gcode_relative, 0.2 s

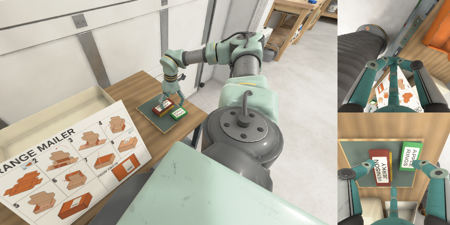R 371 -545 927, 0 0 -100, -73 68 0, 92, tips 0 -55 147, 46 27 147, -46 27 147. L 299 318 1104, 0 0 -100, 64 77 0, 0, tips 0 7 146, 7 -4 147, -6 -4 147. Base. Head -57 49. Camera 67 -66 1492, 36 -55 -75, -84 -55 0

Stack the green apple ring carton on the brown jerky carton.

T1 G91 G1 X-6.8 Y-2.6 Z1.7 A0.0 B0.1 C-7.4 S92.4
T2 G91 G1 X0.0 Y0.0 Z0.0 A0.0 B0.0 C0.0 S0.1
